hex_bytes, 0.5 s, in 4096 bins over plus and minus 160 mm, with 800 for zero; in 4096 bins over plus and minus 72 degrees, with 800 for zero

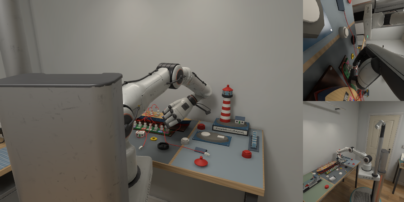R 74 492 1121, -65 70 30, -44 -3 -90, 4, tips 24 48 154, 25 85 156, 9 62 104, -14 58 89, -30 56 83. Base. Camera 534, -1 29 96, 100 2 0

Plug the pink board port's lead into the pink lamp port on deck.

86C7F86E5800800800F5C8008008007F97EF8058047FE8048027F9843800800800800800800
